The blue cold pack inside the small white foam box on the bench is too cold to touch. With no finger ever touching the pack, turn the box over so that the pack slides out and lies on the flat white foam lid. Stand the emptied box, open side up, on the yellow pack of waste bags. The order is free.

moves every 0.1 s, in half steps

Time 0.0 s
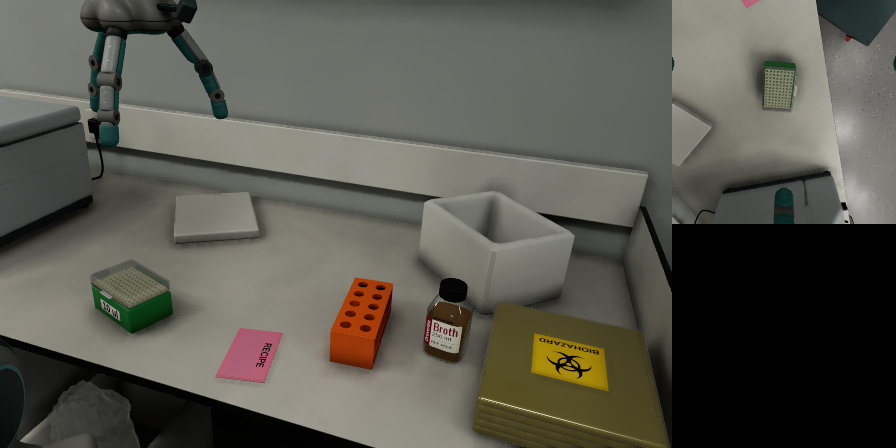C525 R435545440500600500409500458184t500394679i591553679m409553679e419490335

Rt500501500i499500500m501500500
R521506503502506501500t500512500i490494500m510494500
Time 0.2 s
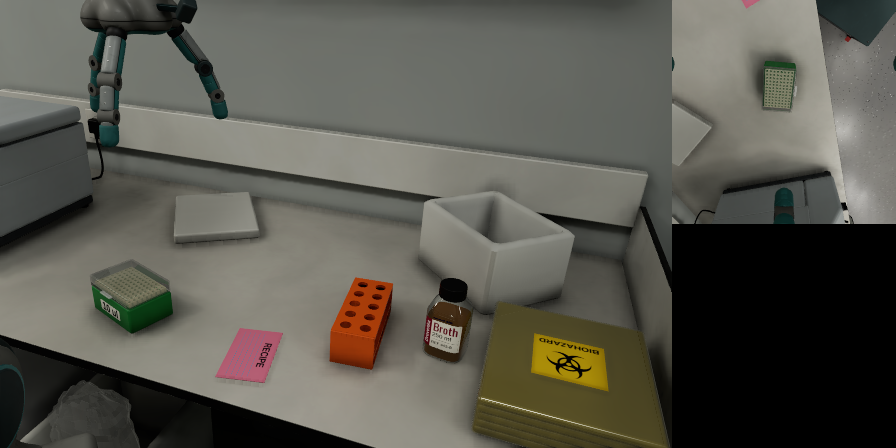C525 R436545440500600500409500458184t500395679i591553679m409553679e419490335

R551514508504514502500
R578522512505522503500t500511499i491494499m509494499
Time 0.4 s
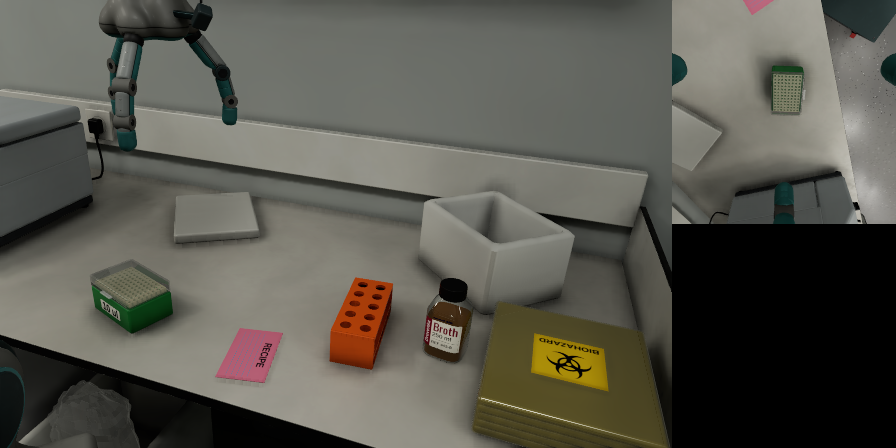C525 R443547442499600502406500465169t500406679i582547679m418547679e419490336

R595526514506526501500t500507499i491495499m509495499
R603526515506528501500t500506500i490495500m510495500
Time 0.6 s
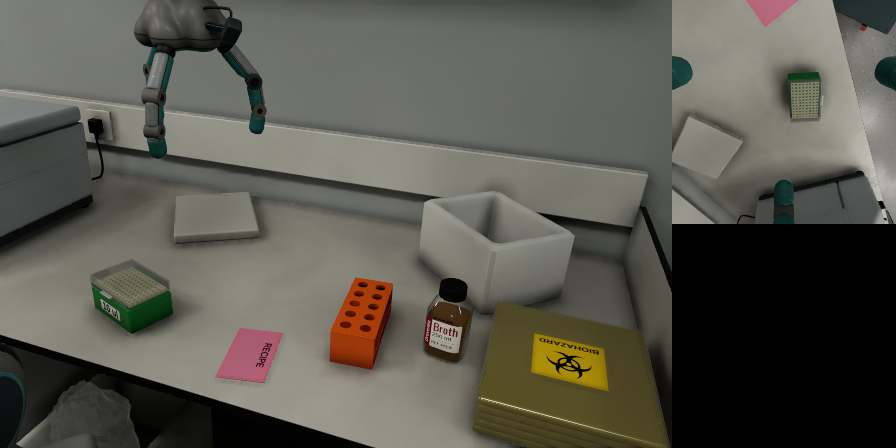C525 R453550443498600504403499474159t500410679i577544679m423544679e419490339

R605526516506528501500t500505500i489494500m511494500
R605526516507528499500t500506500i489494500m511494500
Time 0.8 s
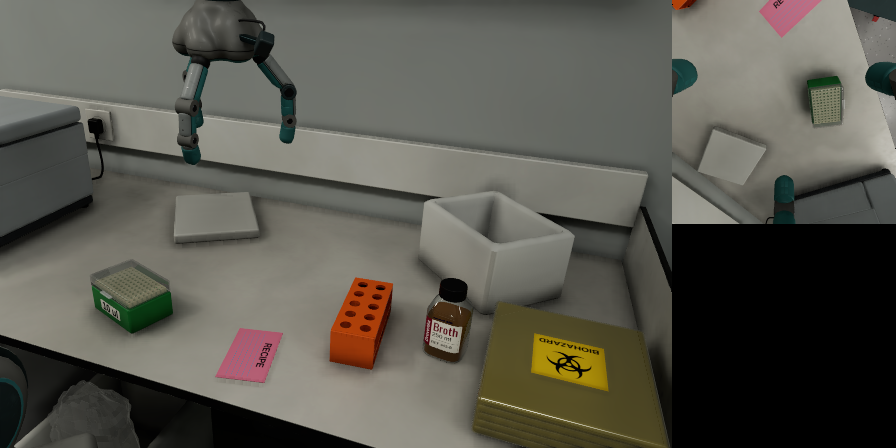C525 R465553445498600507401499485147t500413679i571541679m429541679e421491343

R605526516509528500500t500507500i490494500m510494500
R603526515509530500500t500508500i490494500m510494500
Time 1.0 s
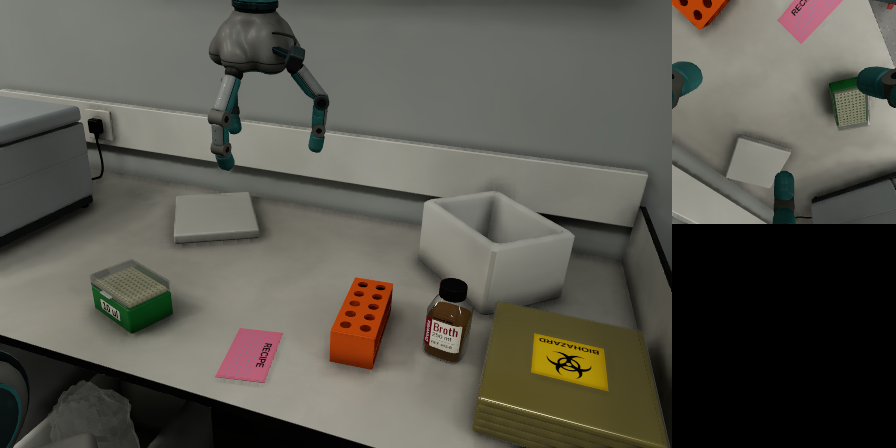C525 R474555446498600509400499493137t500416679i566538679m434538679e423491347

R605526516507530499500t500508500i490494500m510494500
R604526518506528501500t500509500i490494500m510494500
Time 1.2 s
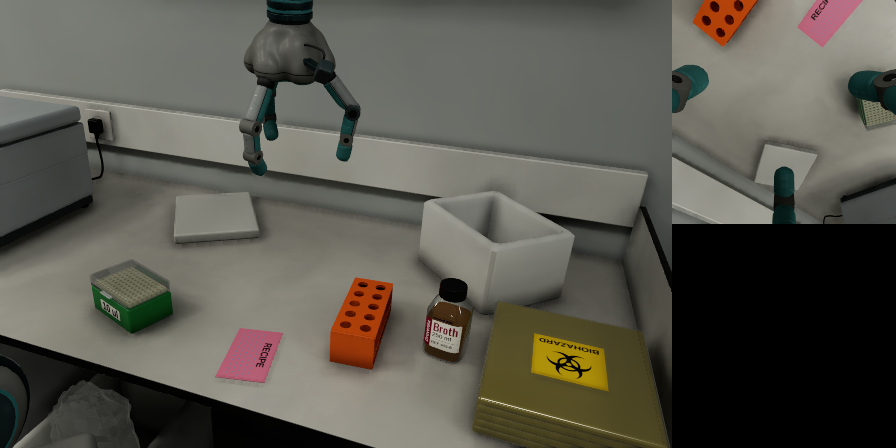C525 R485558448499599512400498504125t500421679i560535679m440535679e426492351

R604526518506528501500t500509500i490494500m510494500
R603526515507530499500t500509500i490494500m510494500
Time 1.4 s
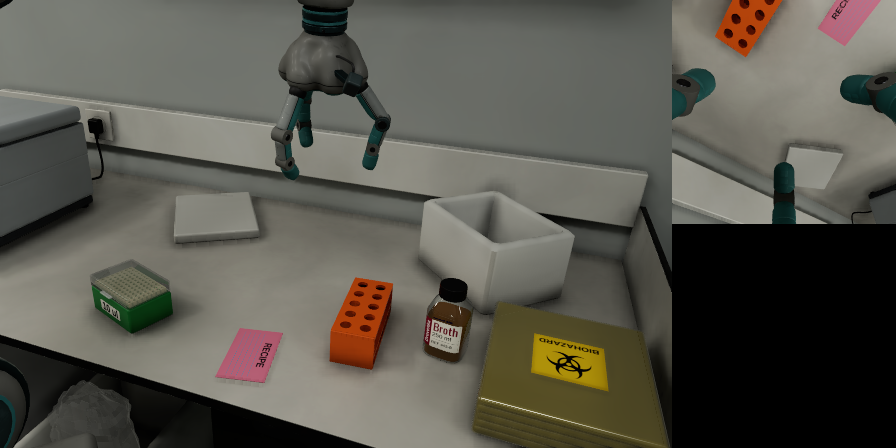C525 R499562450499599515402497518109t500428679i553531679m447531679e430494356

R603528515509530500500t500509500i490494500m510494500
R602530517509528500500t500511500i496497500m504497500
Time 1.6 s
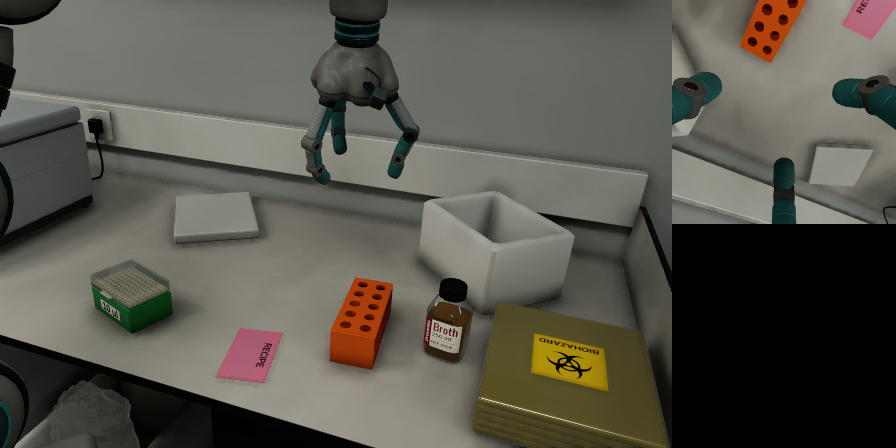C525 R511565452500598518404495528097t500434679i547527679m453527679e435495361

R602532517506528501500t500512500i496497500m504497500
R601532516506528501500t500512500i497498500m503498500
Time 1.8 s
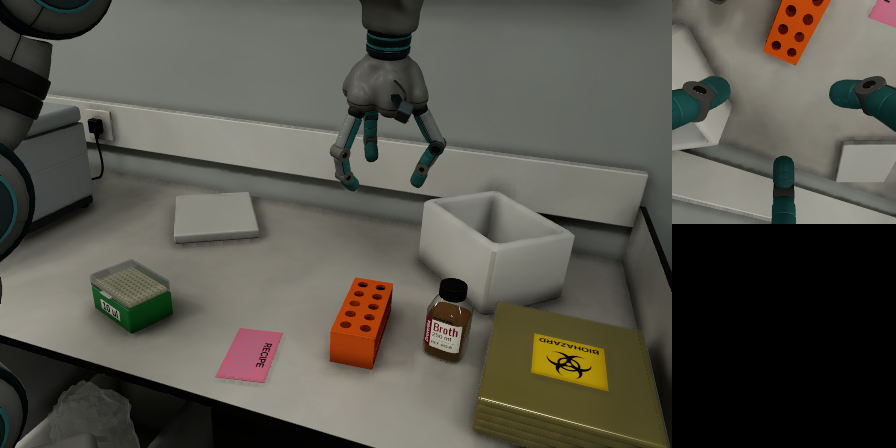C525 R522568454502598519408494538090t500442679i546526679m454526679e441498366

R601534516507528499500t500503500i499499500m501500500
R601536516509528500500t500506499i489494498m511494498
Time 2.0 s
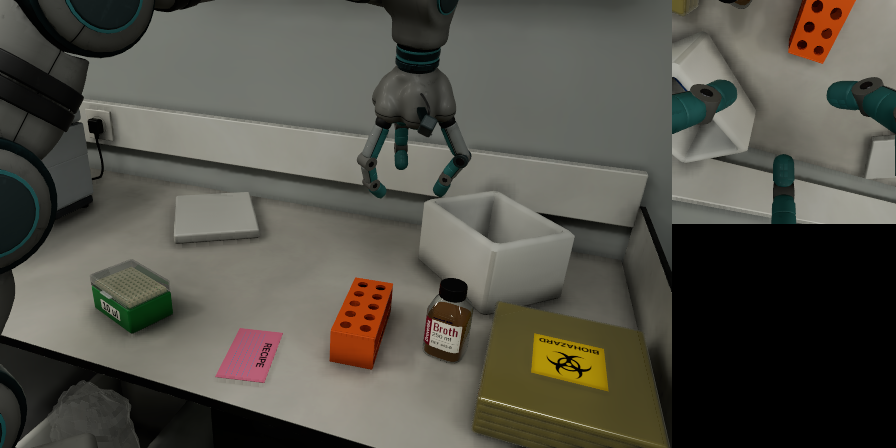C525 R533572456504598522412493547086t500445679i545525679m455526679e447502370

R599540515509528500500t500505500i499500500m502499500
R599542515507528499500t500509499i491495498m509495498
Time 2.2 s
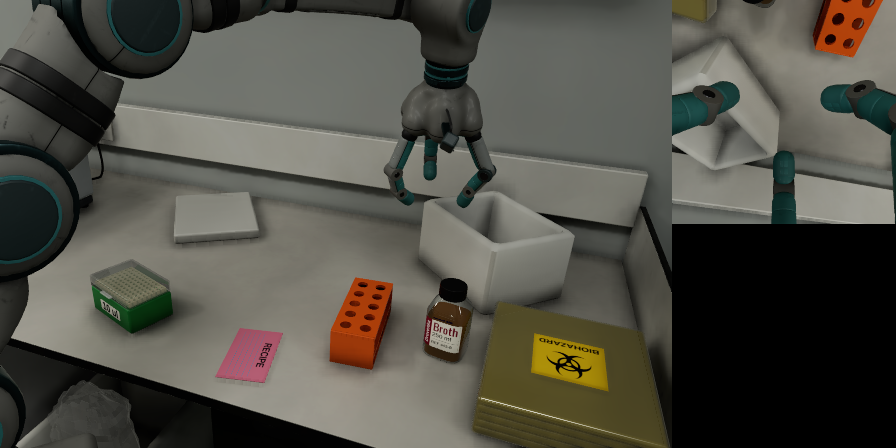C525 R544576457505597524418491556076t500449678i540523678m460523678e454507374

R598542517506528501500t500516496i484491494m516491494
R596544516508528502500t500500501i503502501m497502501
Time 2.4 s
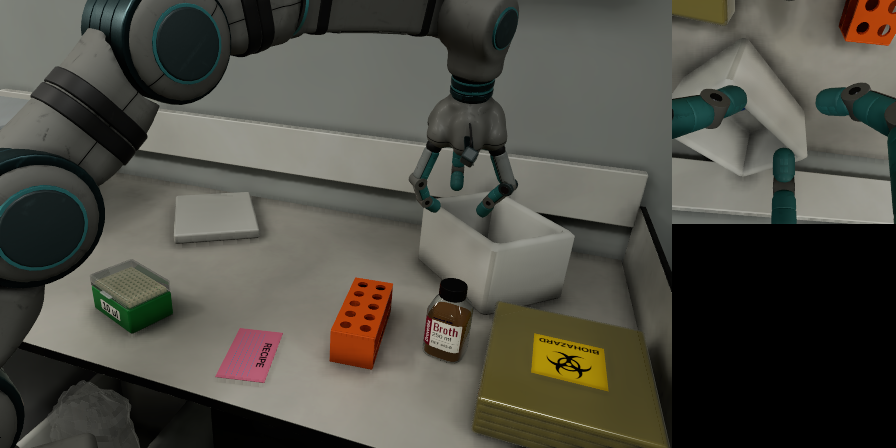C525 R555581459507597525424488564057t500458676i532518675m468518675e461513378

R596546516509526500500t500496501
R588544515507524499500
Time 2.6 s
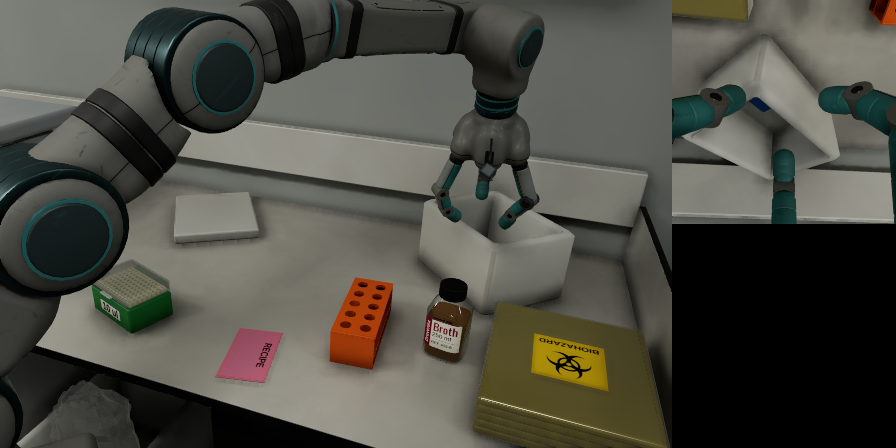C525 R565586461509596527431486571074t500452679i540523679m460523679e468520382

R578540512504522500500
R552524511504516500500m498501500
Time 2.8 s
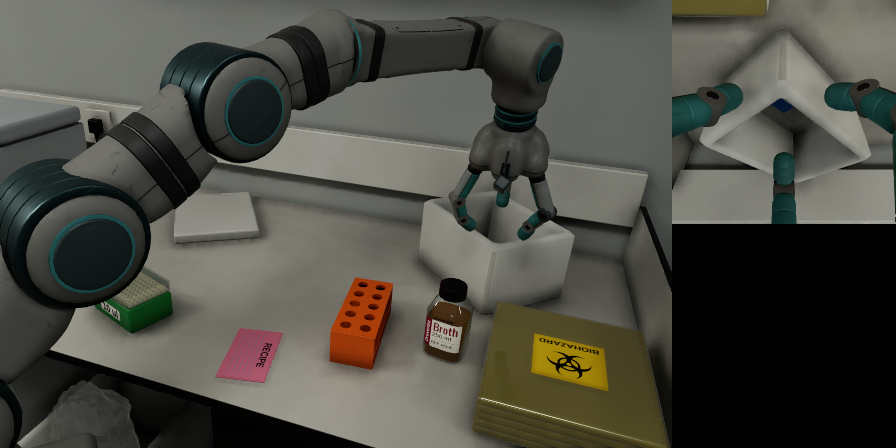C525 R573590462510596528437485576079t500450679i543525679m458524679e474528385

R522512504
hold
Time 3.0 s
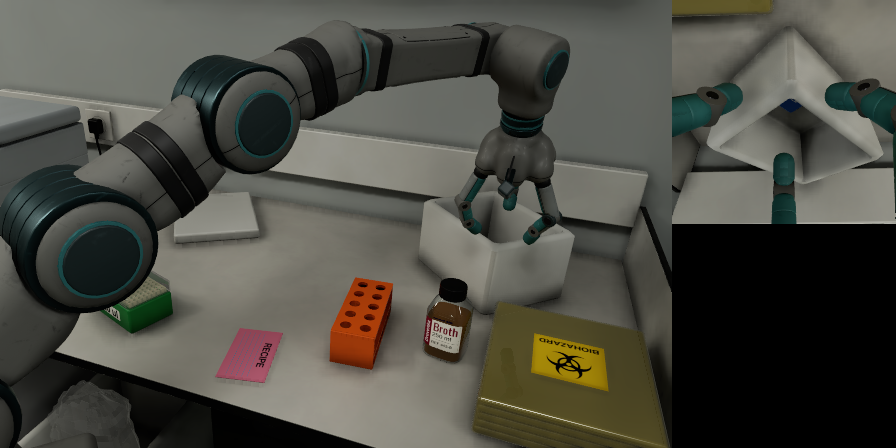C525 R575591462511595528438484577079t500450679i543525679m457525679e476531386

hold
hold
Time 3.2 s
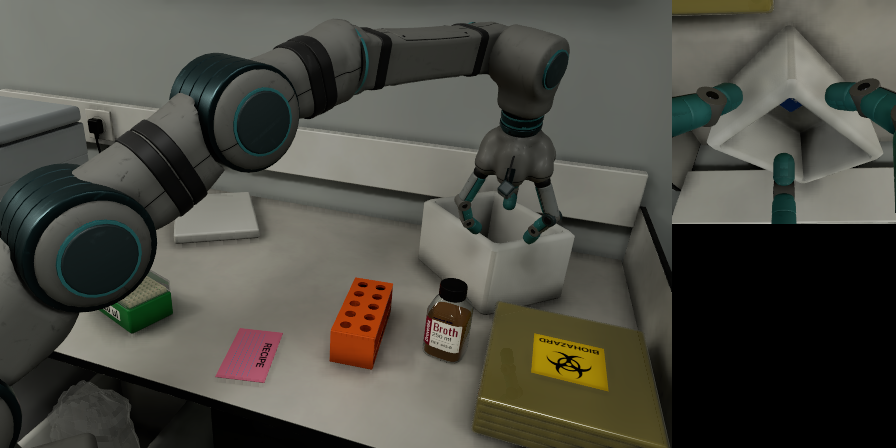C525 R575591462511595528438484577079t500450679i543525679m457525679e476530386

hold
R497522512
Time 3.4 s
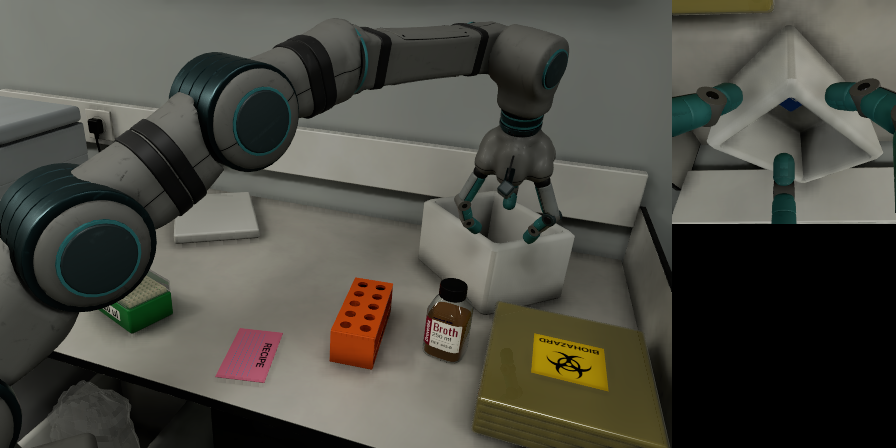C525 R575591462511595529438484577079t500450679i543525679m457525679e476530386

R493546521t500504501i495497500m505497500
R494568517500502500500
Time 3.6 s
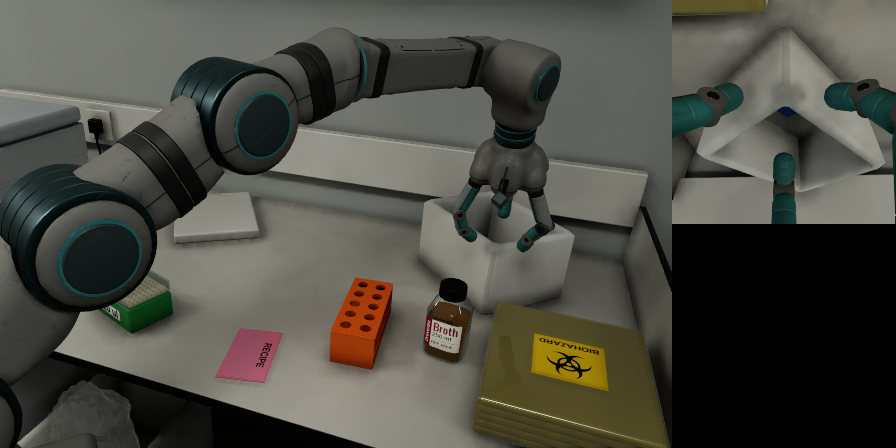C525 R574598465511595528438484577075t500452679i541524679m459524679e476531387

R499574506t500510500i491495500m509495500
R500580500t500504499i496497499m504498499
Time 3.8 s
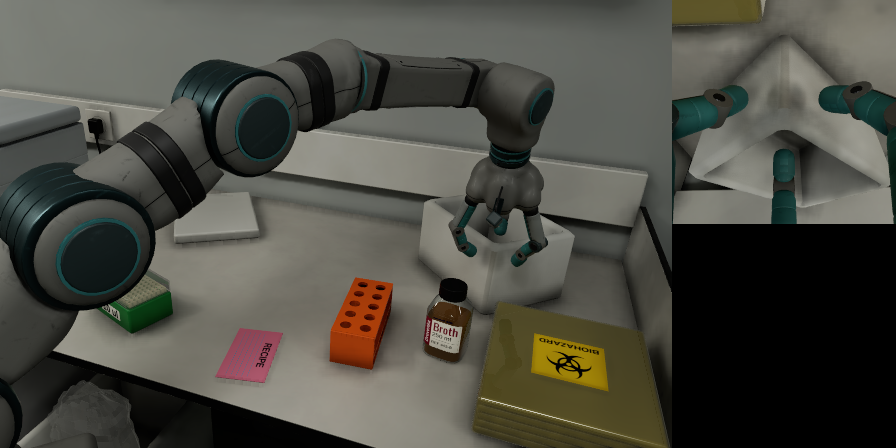C525 R574606465511595528438484577065t500457679i537521679m463521679e476532387

R498576499t500510497i488493496m512493496
R501566498t500509500i495497500m508495500
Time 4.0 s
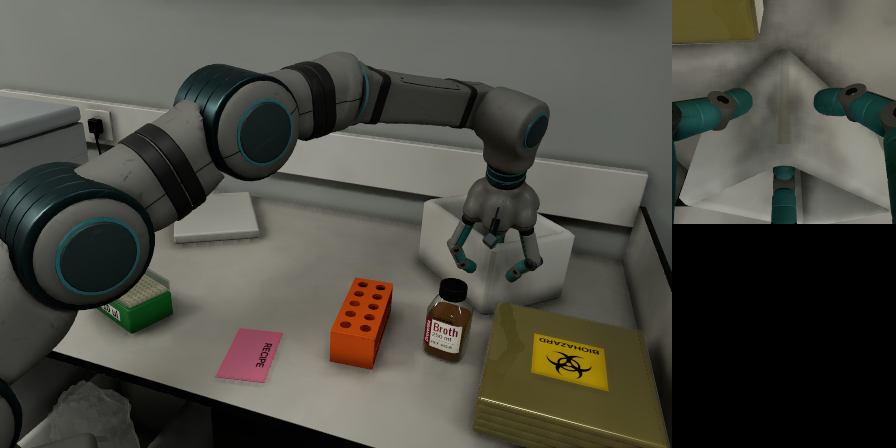C525 R574612465512595528438484577060t500459678i534520678m466520678e476533388

R501554498t500503500i499499500m501500500
R500530500t500507498i491495497m508495497
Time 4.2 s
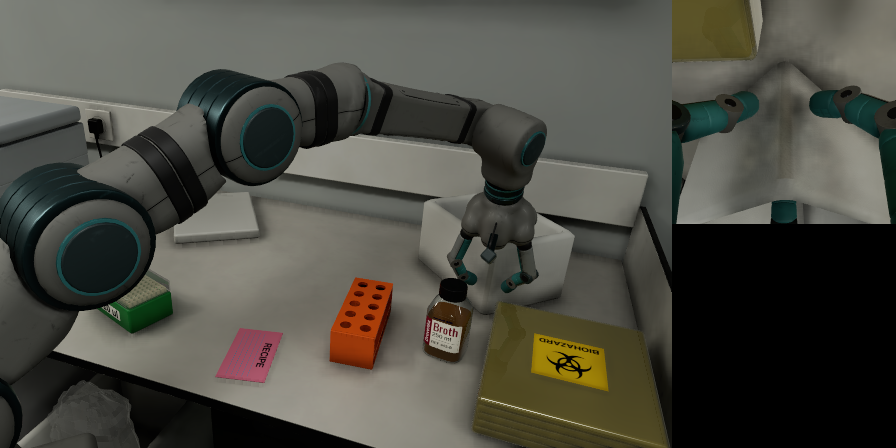C525 R574620465512595528438484577051t500465678i531518678m470517678e477535388

R500510500t500503501i497499501m502499501
Rt500502501i498499501m501499501
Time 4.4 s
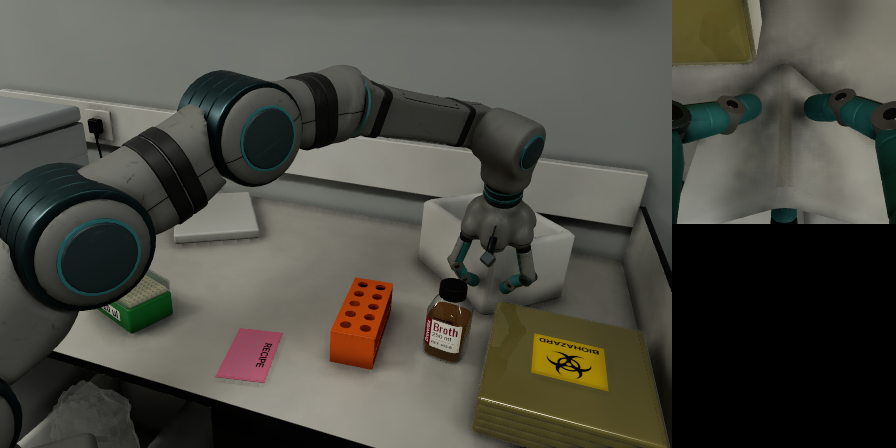C525 R574620465512595529438484577042t500468677i526515676m474515676e477535388

Rt500501502i500500503m499500503
Rt500504500i497498501m502499501
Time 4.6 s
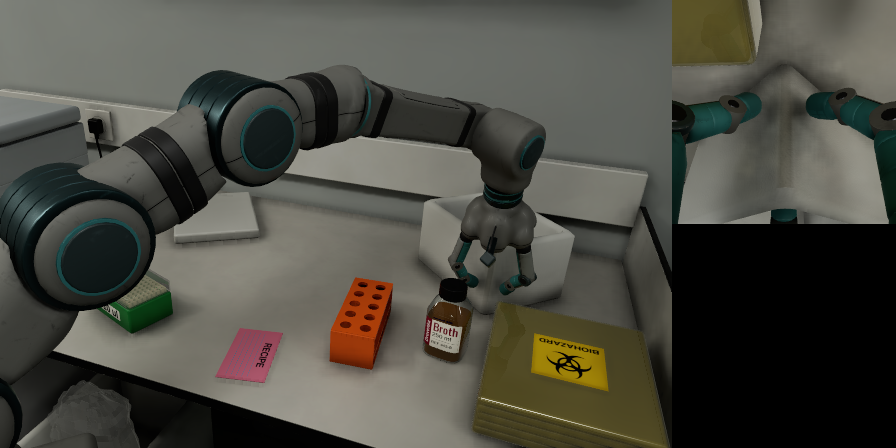C525 R574620465512595529438484577044t500468679i527516679m472516679e477535388

Rt500505500m503498500
Rt500505500i495497500m505498500
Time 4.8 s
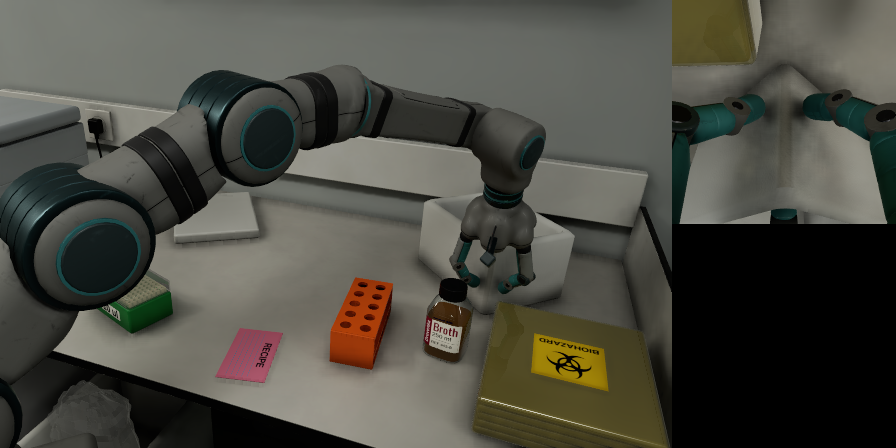C525 R574620465512595529438484577038t500472679i525514679m474515679e477535388

Rt500504500i495497500m504498500
Rt500505500i495497500m504498500
